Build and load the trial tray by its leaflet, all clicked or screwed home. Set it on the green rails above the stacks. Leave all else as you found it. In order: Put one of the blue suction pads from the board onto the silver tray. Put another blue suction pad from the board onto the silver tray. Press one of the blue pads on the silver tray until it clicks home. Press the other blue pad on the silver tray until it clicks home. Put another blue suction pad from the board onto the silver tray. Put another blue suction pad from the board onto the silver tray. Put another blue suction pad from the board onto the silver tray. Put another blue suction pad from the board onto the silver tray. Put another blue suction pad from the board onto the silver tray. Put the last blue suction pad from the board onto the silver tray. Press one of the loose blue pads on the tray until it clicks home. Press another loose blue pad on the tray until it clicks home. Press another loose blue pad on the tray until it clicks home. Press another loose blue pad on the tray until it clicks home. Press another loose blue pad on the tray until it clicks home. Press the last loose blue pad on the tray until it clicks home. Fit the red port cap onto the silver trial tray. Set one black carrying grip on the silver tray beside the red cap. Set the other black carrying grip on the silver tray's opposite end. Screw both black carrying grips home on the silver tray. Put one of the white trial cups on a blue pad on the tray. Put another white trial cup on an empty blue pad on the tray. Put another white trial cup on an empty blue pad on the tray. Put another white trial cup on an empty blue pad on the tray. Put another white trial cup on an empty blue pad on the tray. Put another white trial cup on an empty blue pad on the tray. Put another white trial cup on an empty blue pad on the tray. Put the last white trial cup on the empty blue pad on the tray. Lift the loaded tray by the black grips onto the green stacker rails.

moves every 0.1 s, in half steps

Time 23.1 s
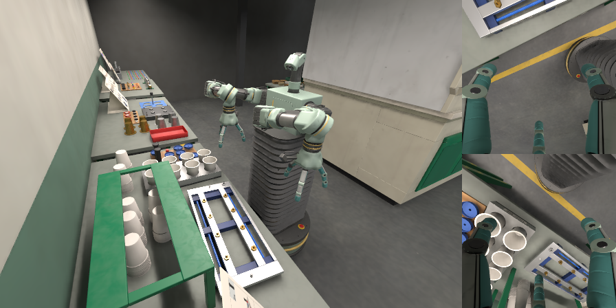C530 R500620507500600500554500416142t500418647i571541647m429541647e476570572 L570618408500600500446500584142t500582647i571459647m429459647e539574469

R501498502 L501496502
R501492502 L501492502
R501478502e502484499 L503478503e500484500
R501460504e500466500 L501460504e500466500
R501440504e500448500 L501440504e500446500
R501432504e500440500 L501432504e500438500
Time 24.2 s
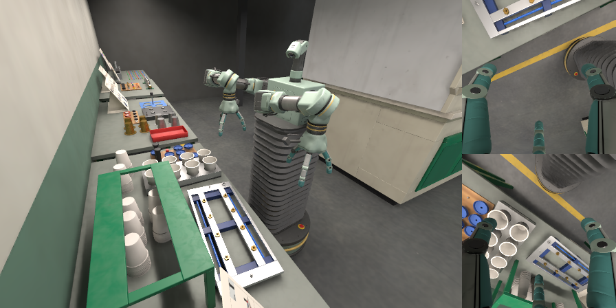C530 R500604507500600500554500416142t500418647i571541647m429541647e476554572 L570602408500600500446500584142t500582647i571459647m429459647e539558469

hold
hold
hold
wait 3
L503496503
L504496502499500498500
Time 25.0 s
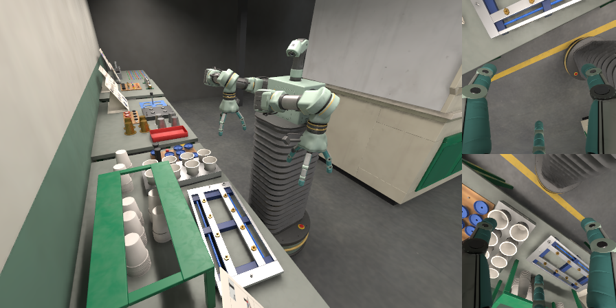C530 R500604507500600500554500416142t500418647i571541647m429541647e476554572 L570601408500600500446500584142t500582647i571459647m429459647e539557469

L510494500497498497500
L514494499496498495500
L520492496495498497500
L523492497493498495500
L529490495492496493500e501520492
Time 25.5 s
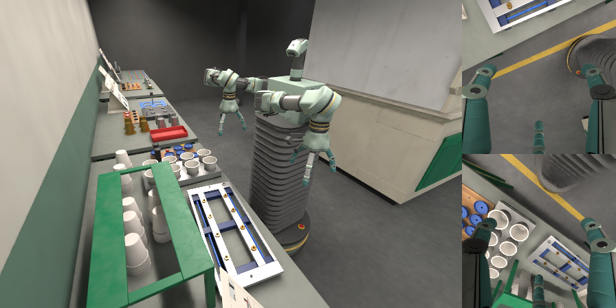C530 R500604507500600500554500416142t500418647i571541647m429541647e476554572 L573601407503600497445504584142t500582647i571459647m429459647e539558469

L532488495492496491500e501528489
L535486492491496489500
L539484491490496488500
L542482492489496486500
L545480492487496484500e506534485
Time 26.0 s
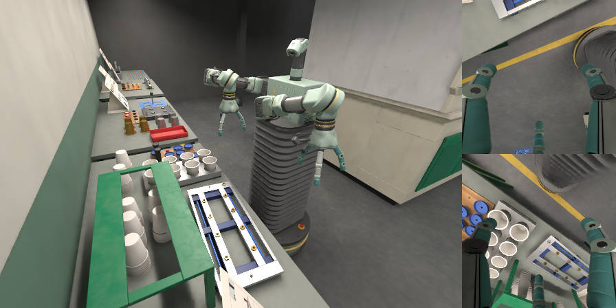C530 R500604507500600500554500416142t500418647i571541647m429541647e476554572 L581598405511599491444514581142t500582647i571459647m429459647e540563466

L546476494486496483500e506540485
L548474492485496481500e506550485
L548468492484496480500e507550484
L549466494482496478500
L547462495480498475500
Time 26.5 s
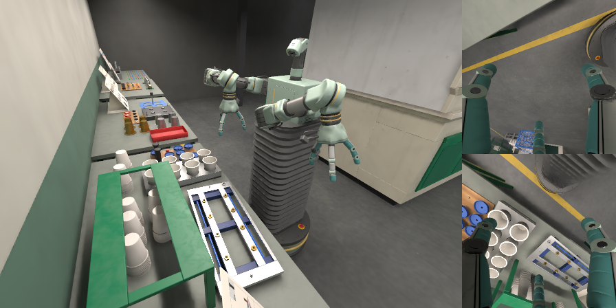C530 R500604507500600500554500416142t500418647i571541647m429541647e476553572 L590593403525595481444530578142t500582647i571459647m429459647e541572463

L547460498479498474500e512552486
L544454500477500472500e511558488
L538452503478502469500e516560485
L532448505476504468500e517560486
L526446507477504465500e520564486
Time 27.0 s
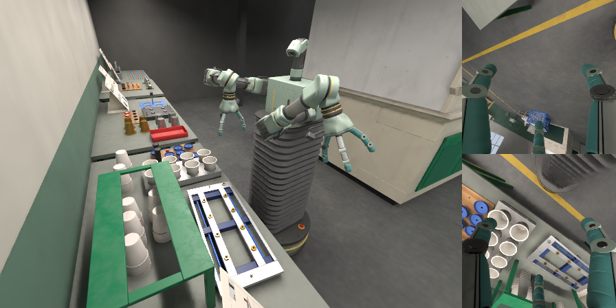C530 R500604507500600500554500416142t500418647i571541647m429541647e476554572 L598585402541586468452550572142t500582647i571459647m429459647e544582460

L520444509475506463500e521570491
L514442512476508460500e525570490
L507442515476510458500e530570489
L500442516478512454500e536574487
L491442515481514448500e540582489
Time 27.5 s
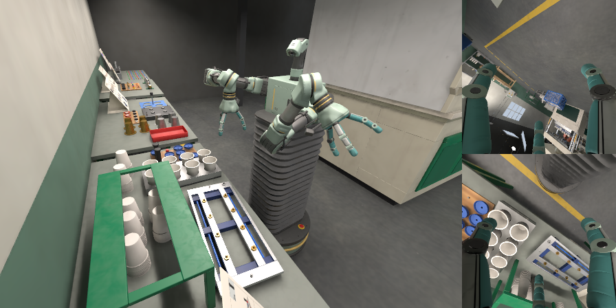C530 R500604507500600500554500416142t500418647i571541647m429541647e476554572 L601572403561562451476573564142t500582647i571459647m429459647e549596458

L484444515484516441500e548584487
L477448513489518432500e560586482
L473454511493518421500e576592477
L468462508500514410500e595594472
L463470502507510397500
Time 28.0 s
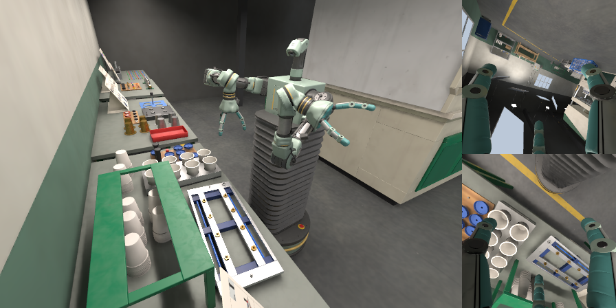C530 R500604507500600500554500416142t500418647i571541647m429541647e476554572 L597562405577523440523577559142t500582647i571459647m429459647e562613453

L456478497512504385500
L454488494512498378500
L451496493505492378500
L452502495493492383500
L452502501481496390500
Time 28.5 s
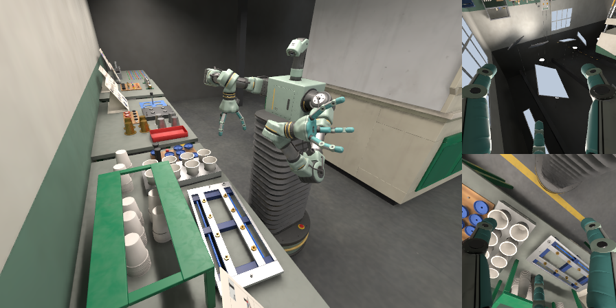C530 R500604507500600500554500416142t500418647i571541647m429541647e476554572 L587558403572460443569534564142t500582647i571459647m429459647e592628446

L447500507467504398500e674502465
L441498516455520406500e667482468
L430500528447538412500e661464470
L416506537447558412500e655444473
L403516539457570414500e639432475
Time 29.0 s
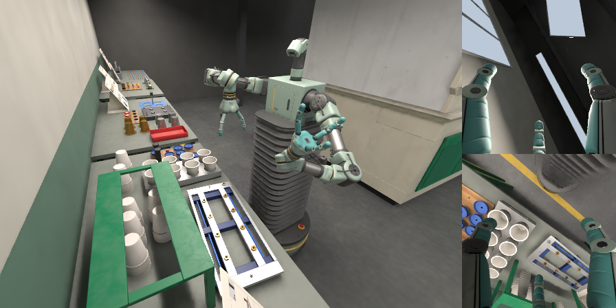C530 R500604507500600500554500416142t500418647i571541647m429541647e476554572 L572558407518412456591498542142t500582647i571459647m429459647e627625439

L394530534471576416500e616428481
L392544525488574422500e588432485
L394554516502568426500e565442488
L398560508514560432500e548454492
L403564501523552436500e533464494
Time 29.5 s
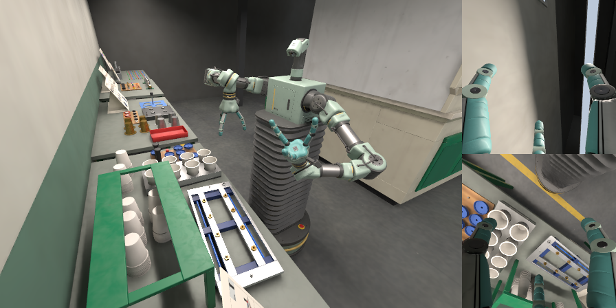C530 R500604507500600500554500416142t500418647i571541647m429541647e476554572 L549568411453418467587451497142t500582647i571459647m429459647e645612436

L411566498526546440500e522472495
L418568497529542443500e515478496
L425570499533540445500e510484497
L434574504534538447500e507486497
L442576511534536447500e506490498
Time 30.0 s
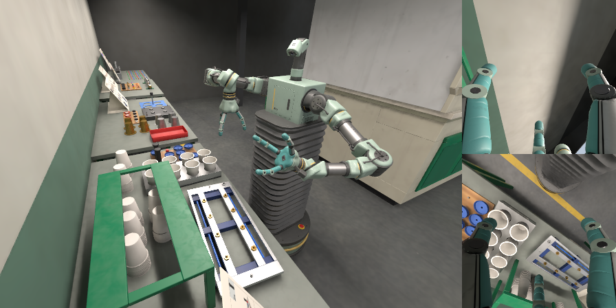C530 R500604507500600500554500416142t500418647i571541647m429541647e476554572 L531584410418450472557427463142t500582647i571459647m429459647e649607436

L451580519534536447500e506490498
L459582525534534447500e506490498
L470584532536534446500e505488496
L480584536536534446500e505488496
L491584540539534446500e502488496
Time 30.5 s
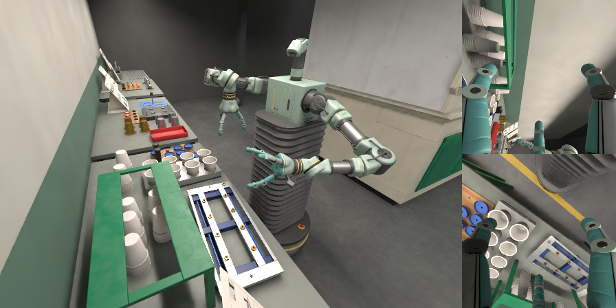C530 R500604507500600500554500416142t500418647i571541647m429541647e476554572 L524603415402489486517426435142t500582647i571459647m429459647e651605435

L501582540543532448500e502488496
L509576537549530450500e498486494
L515568531559526449500e492490493
L519554526575522453500e487488490
L520536515593518456500e477484485
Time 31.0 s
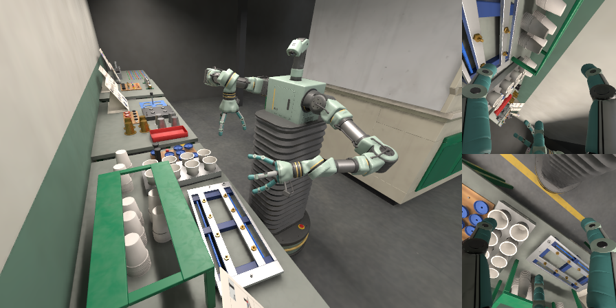C530 R500604507500600500554500416142t500418647i571541647m429541647e476554572 L525619422403524509482458411142t500582647i571459647m429459647e651602434

L515508503607512460500e469480481
L509480495609506466500e464474478
L503458497597504471500e461470477
L502452506577506474500e461468477
L504456517555512476500e462468479
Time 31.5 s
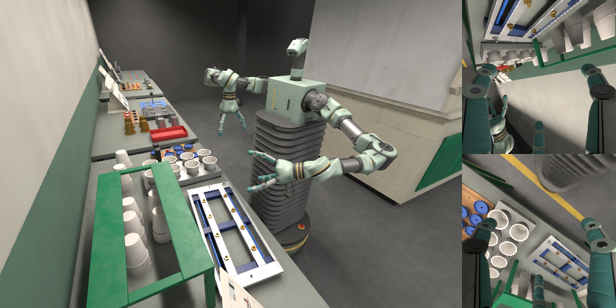C530 R500604506500600500554500416142t500418647i571541647m429541647e476554572 L527615422411531533475527407142t500582647i571459647m429459647e646596430

L508466529533518474500e471466483
L516480539515522470500e471464483
L522494544499524467500e479464486
L531506545488526466500e480466488
L538516541480526465500e484464490
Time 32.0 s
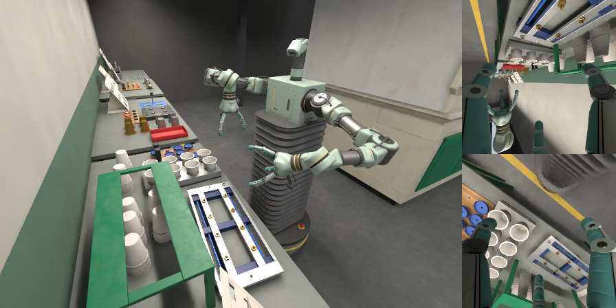C530 R500604507500600500554500416142t500418647i571541647m429541647e476554572 L531614430425546548469539413142t500582647i571459647m429459647e642589427

L543520535475526463500e488464492
L549524525473522463500e488464492
L552524517473518463500e489468493
L555522507473516463500e493470495
L557518500473512463500e493466495
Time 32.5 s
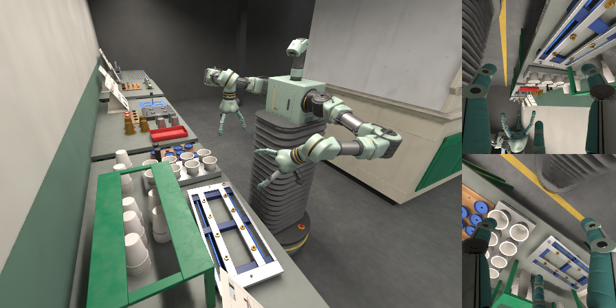C530 R500604507500600500554500416142t500418647i571541647m429541647e476554572 L541619433446571546466532412142t500582647i571459647m429459647e641581426

L556516493474508464500e497468497
L557512488474506464500e497470497
L557510485475502466500e497472497
L555506482476500468500e499476498
L555504482478498469500e500478497
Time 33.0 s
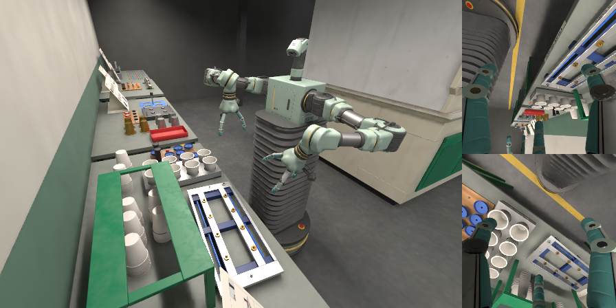C530 R500604507500600500554500416142t500418647i571541647m429541647e476554572 L553623430466588534470524408142t500582647i571459647m429459647e642575426

L551502480477498472500e502482499
Re502500496 L549500478479496474500e500480500
L548498480480496475500e504482502
L546496478481494477500e501482502
L545494479481494479500e504486502
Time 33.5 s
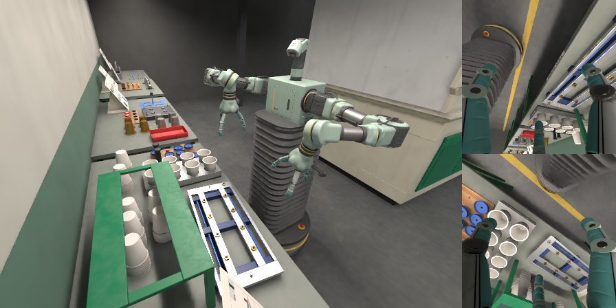C530 R500604507500600500554500416142t500418647i571541647m429541647e476554572 L563624425482596520477516404142t500582647i571459647m429459647e643571426

L541492480482492481500e501486502
L537492483483492483500e501486502
L533492484485492484500e501484502
L531492485486492486500
L530490486487492487500
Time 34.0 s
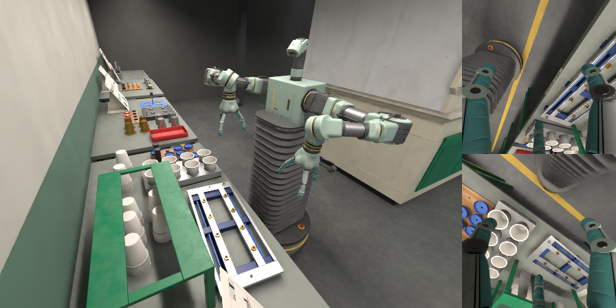C530 R500604507500600500554500416142t500418647i571541647m429541647e476554572 L571623420492599509483507402142t500582647i571459647m429459647e645568427

L527490489488492489500
L524492491490494490500
L522492492491494492500
L518492493492496493500
L516492495495496494500
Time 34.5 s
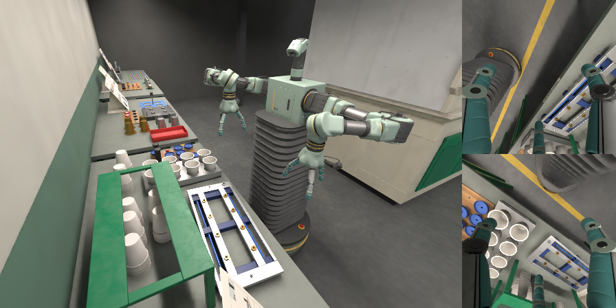C530 R500604507500600500554500416142t500418647i571541647m429541647e476554572 L575622418498600502488502401142t500582647i571459647m429459647e646568427

L512494496495496494500
L509496498
L506496501
L504496502
hold
hold
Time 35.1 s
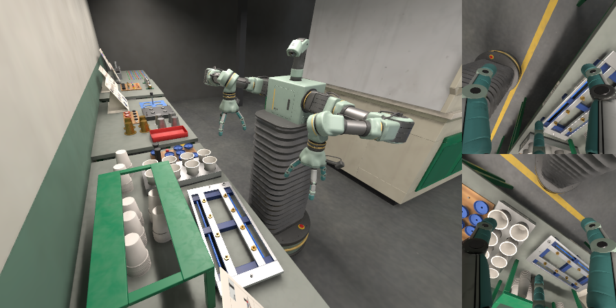C530 R500604507500600500554500416142t500418647i571541647m429541647e476554572 L577621417500600501489501401142t500582647i571459647m429459647e647568427

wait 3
L501494504
hold
L502494506
hold
L501496504
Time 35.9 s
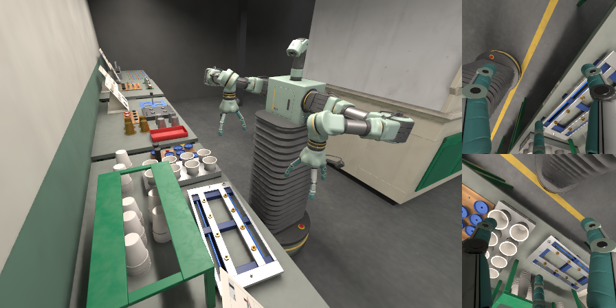C530 R500604507500600500554500416142t500418647i571541647m429541647e476554572 L577621417500600501489501401142t500582647i571459647m429459647e647568428

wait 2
B502501501
B508506505
B517512511
B526519517
B535525523
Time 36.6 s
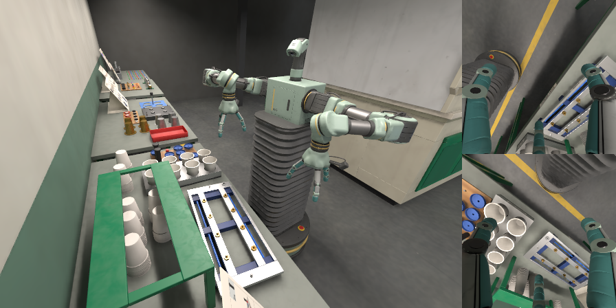C530 R499604499500600500556500417142t500418647i571541647m429541647e473554562 L579620411500600500492500400142t500582647i571459647m429459647e647567422

L498502494500500500500 B542532528
B548536532
B551539534
L505496503 B554541536
B555542537
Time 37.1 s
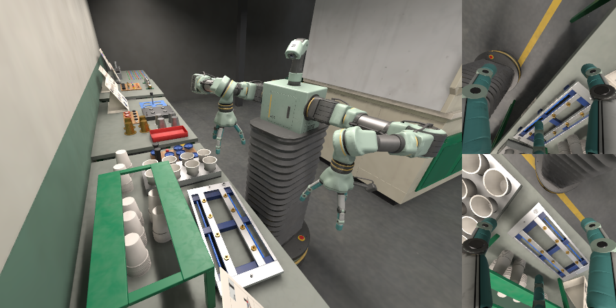C530 R497604459500600500565500424142t500418647i571541647m429541647e465554521 L586621381500600500503500400142t500582647i571459647m429459647e653568401

B554541536
B552539535
R499496506 B548536532
B543532529
B536527524
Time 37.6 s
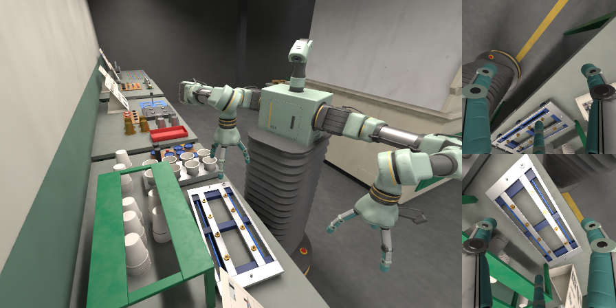C530 R500604417500600501573500432142t500418647i571541647m429541647e460553476 L597621350500600500515500401142t500582647i571459647m429459647e662568379

B528521519
B519514513
B510507506
hold
hold
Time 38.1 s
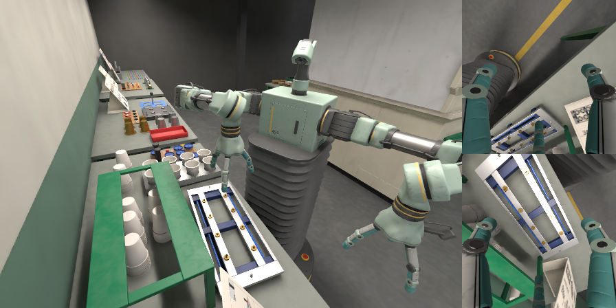C530 R502604404500600500576500435142t500418647i571541647m429541647e460553461 L602621341500600500519500402142t500582647i571459647m429459647e666567371

hold
hold
hold
hold
hold
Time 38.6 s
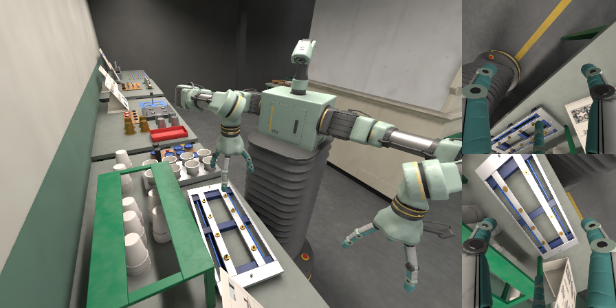C530 R502604404500600500576500435142t500418647i571541647m429541647e460553460 L602621341500600500519500402142t500582647i571459647m429459647e666568371

hold
R486500534500502500500t500502500i499499500m501499500
R471506562500504500500t500510500i492495500m508495500
R453512597500506500500t500512500i490494500m510494500
R440516617500506500500t500511500i491495500m509495500
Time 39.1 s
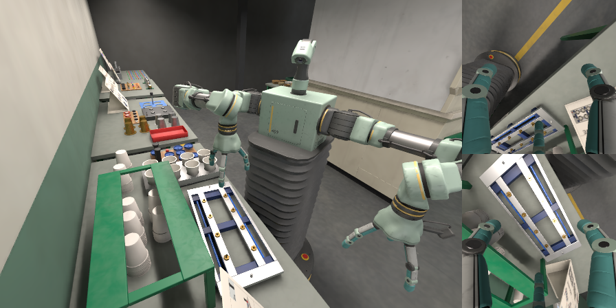C530 R499605411500600500575500433131t500427647i564537647m436537647e456555466 L602621341500600500519500402142t500582647i571459647m429459647e666567371

R434516628500506500500t500507499i491495499m509495499
R430516633500508500500t500506500i491495500m509495500
R429516632500508500500t500505500i491495500m509495500
R429518632500508500500t500506500i490494500m510494500 L501498502
R426518629502508499500t500507500i490494500m510494500
